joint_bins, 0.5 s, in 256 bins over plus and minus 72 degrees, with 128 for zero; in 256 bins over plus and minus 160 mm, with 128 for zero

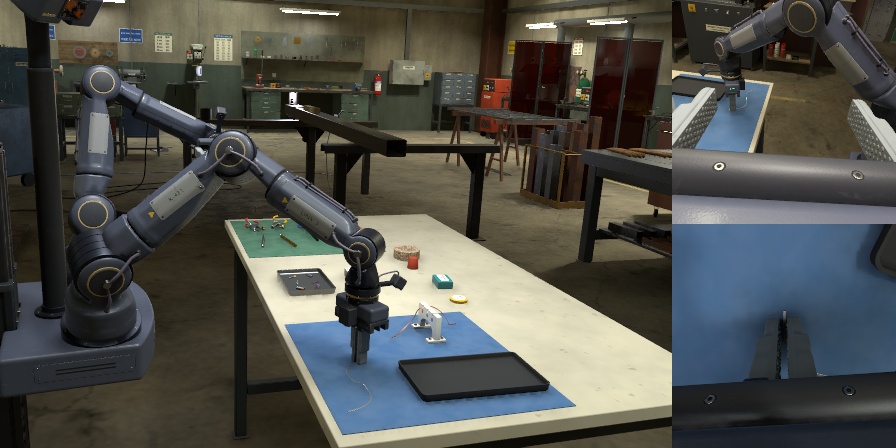R joints -7 51 -55 74 25 61 124, 529 -421 874, 0 0 -100, 26 -97 0, 5. L joints 2 7 -2 109 66 85 66, 377 70 1203, -2 -100 -7, -100 2 1, 110. Torso joints 486. Camera 17 -1517 1442, 37 90 -24, 93 -37 4

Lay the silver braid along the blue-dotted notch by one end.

125 121 128 133 130 124 127 5 128 128 128 128 128 128 128 255 128
